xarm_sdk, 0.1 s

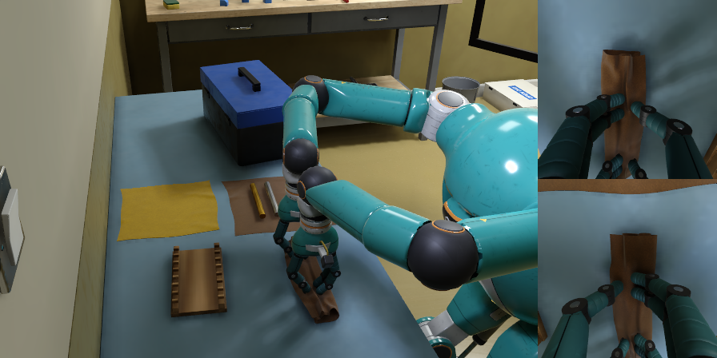R 495 -52 32, 0 0 -100, -100 0 0, 9, tips 0 -14 145, 12 13 146, -12 12 146. L 492 65 33, 0 0 -100, 100 0 0, 8, tips 0 14 146, 12 -11 146, -12 -11 146. Base. Camera 736 892 788, -16 -85 -51, -98 19 0
right.set_servo_cartesian([495.3, -52.0, 32.4, 180.0, -0.1, -89.7])
right.set_gripper_position(62)
right.move_thumb(0.0, -13.9, 145.3)
right.move_index(11.5, 12.6, 146.0)
right.move_middle(-11.5, 12.1, 146.1)
left.set_servo_cartesian([492.3, 65.2, 32.8, 179.9, -0.1, 90.3])
left.set_gripper_position(54)
left.move_thumb(0.0, 13.7, 145.7)
left.move_index(11.5, -11.5, 146.3)
left.move_middle(-11.5, -11.2, 146.3)
base.move(0.0, 0.0, 0.0)

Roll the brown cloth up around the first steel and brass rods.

right.set_servo_cartesian([484.3, -52.0, 31.4, 179.9, -0.1, -89.7])
right.set_gripper_position(66)
right.move_thumb(0.0, -14.5, 146.0)
right.move_index(11.5, 12.9, 146.6)
right.move_middle(-11.5, 13.0, 147.0)
left.set_servo_cartesian([481.3, 65.2, 30.8, 180.0, -0.1, 90.2])
left.set_gripper_position(66)
left.move_thumb(0.0, 13.5, 145.1)
left.move_index(11.5, -13.5, 147.3)
left.move_middle(-11.5, -13.8, 147.5)
